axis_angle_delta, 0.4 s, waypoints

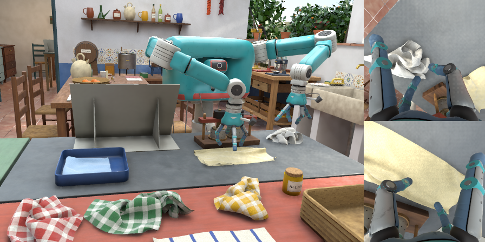R 474 -84 60, -1 0 -100, -32 -95 0, 66, tips 0 -40 123, 96 0 109, 0 40 123, -97 0 108. L 393 264 113, -2 0 -100, 100 8 -2, 26, tips 0 20 123, 92 0 112, 0 -20 123, -96 0 109. Base. Camera 1489 -644 452, -91 32 -26, 32 95 4

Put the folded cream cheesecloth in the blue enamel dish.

right position: 0.5 2.0 -1.3; rotation: 0.02 -0.02 1.00 14.6; gripper: 6.6; thumb: 0.0 0.0 0.0; index: 0.0 0.0 0.0; middle: 0.0 0.0 0.0; ring: 0.0 0.0 0.0
left position: -1.6 3.5 0.4; rotation: -0.02 0.38 0.92 2.1; gripper: 2.7; thumb: 0.0 0.0 0.0; index: 0.4 0.0 -0.4; middle: 0.0 -0.1 0.0; ring: 0.0 0.0 0.0
